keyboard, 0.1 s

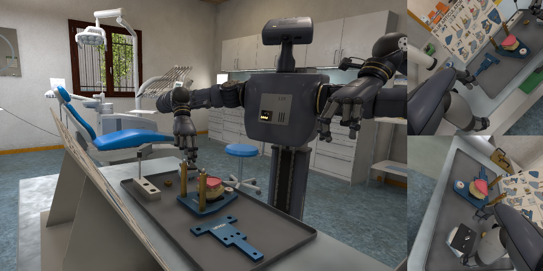R -44 240 833, -1 100 0, 27 0 -96, 73, tips 15 3 124, 24 90 125, 6 91 125, -10 41 66, -21 39 59. L 319 103 566, 0 100 0, 93 0 36, 68, tips 15 -5 125, 24 -88 125, 6 -88 126, -10 -40 66, -22 -39 59. Camera 330, 1 20 98, 100 -3 0

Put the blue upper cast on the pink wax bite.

R> f2 s1
